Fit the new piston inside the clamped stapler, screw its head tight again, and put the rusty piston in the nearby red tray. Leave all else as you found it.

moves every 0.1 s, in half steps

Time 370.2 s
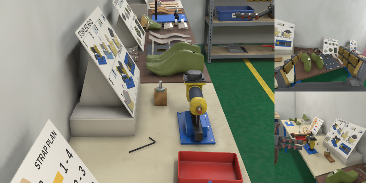C523 R600563609416507554549465580132e658454579

R501496497
R501490497
R503478497e501482502
R504466498e502472504
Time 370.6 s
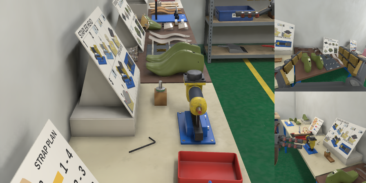C523 R600560609416507554549465580132e658453578

R504466498e500470504
R502480499
hold
hold
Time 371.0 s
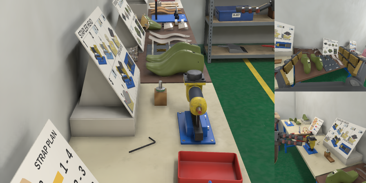C523 R600557610416507554549465580132e658448579

hold
hold
B501498500
B502488500
B505473500
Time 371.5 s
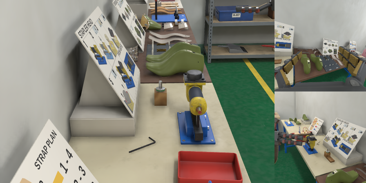C523 R600557610416507554549465580132e658448580

B508460500
B510455500
B509457500
B507467500
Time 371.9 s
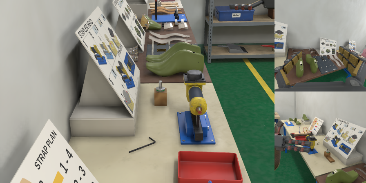C523 R598557629416507554549465580132e656448597

B504482500
hold
hold
hold
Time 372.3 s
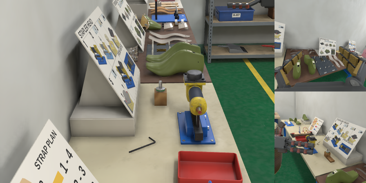C523 R597557631416507554549465580132e656448601

hold
hold
hold
hold
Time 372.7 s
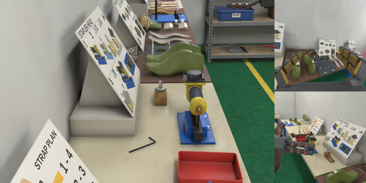C523 R597557633416507554549465580132e655448601

hold
hold
hold
R488500475505492491500
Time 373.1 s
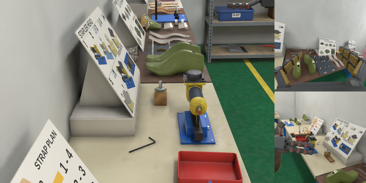C523 R597557632416507554549465580132e655448601

R472504449509482481500
R454508413515470469500
R443510390518462461500
R437512377519458456500
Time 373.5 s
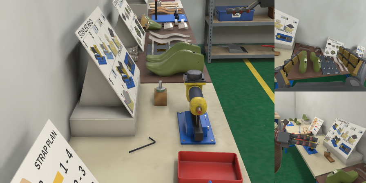C523 R589559618410519540527450583132e651442595

R434510374521456455500
R432512375521454455500
R435512376521454455500
R439510381519456456500
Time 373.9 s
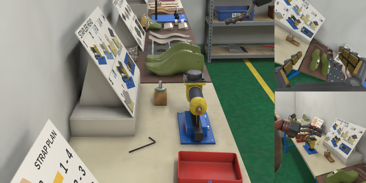C523 R576562593411543518485436576132e639429578

R441508386519460459500
R443508390520460462500
R443510390522458466500
R440510389525454469500
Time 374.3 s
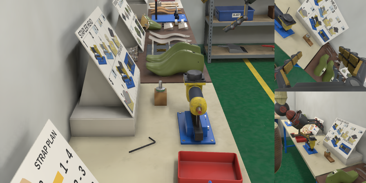C523 R565565571423564503448436557132e632419557

R438510388528448470500
R436512384532442474500e466490439
R435514382535438480500e458498447
R435516382537432485500
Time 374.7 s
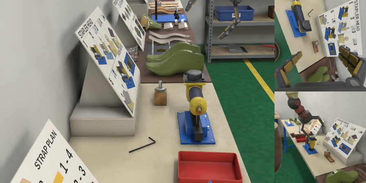C523 R552569548437578492422439517132e626416544

R436518384540428491500
R437518386540424495500
R438518388539422498500
R439518389539420498500
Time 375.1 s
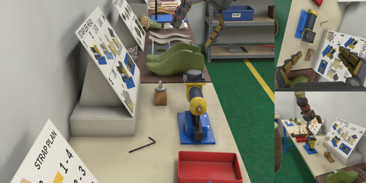C523 R540573526448584486425447460132e619420534

R438520392539422498500
R441522399537426499500
R447524412531434497500
R453528425527440497500
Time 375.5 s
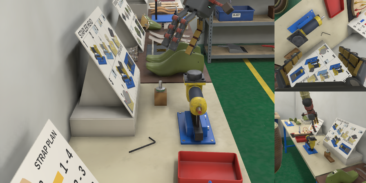C523 R528578505458589485456465417132e607424524

R461526443520452495500
R473524460514464496500e429516471
R480520472509472496500
R482516475509474496500
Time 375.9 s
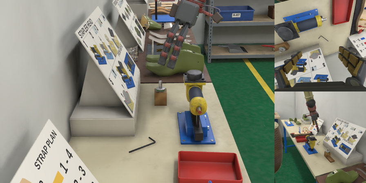C523 R521583495466593485480477405132e592426517

R483518477509474496500
R484520479507478497500
R487518482505482498500
R489510485505486498500
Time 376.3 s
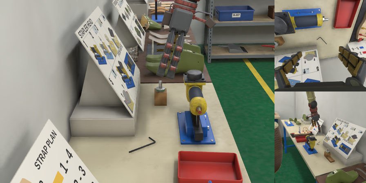C523 R518588491471595485495483402132e582427513

R493510490505486498500
R492512488505486496500
R492516488505486496500
R492516488506486495500
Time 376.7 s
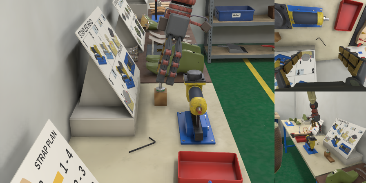C523 R516590488475596486504487401132e579430511

R490520487506484495500
R483536477511472491500
R472556469516460486500
R464572464520450482500
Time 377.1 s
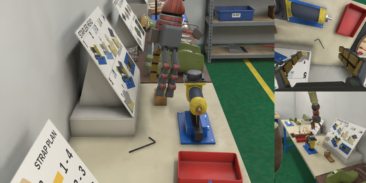C523 R512598484484598490522493403132e573439506

R461578463520446480500
R468568468516452482500
R478552475513464485500
R489526485507478492500
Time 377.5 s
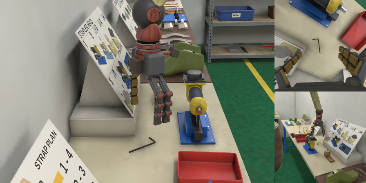C523 R505613477499600499552499414132e563457499

hold
hold
hold
hold
